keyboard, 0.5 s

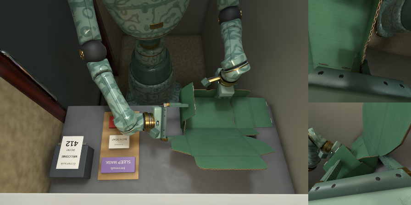R 93 666 243, 96 26 10, -6 53 -85, 110. L 252 723 384, -2 100 1, 1 -1 100, 3. Base. Camera 1597, -2 90 44, 100 2 0

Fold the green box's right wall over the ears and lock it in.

R> d8 f5 w43 k13 q2 l1 L> a1 x3
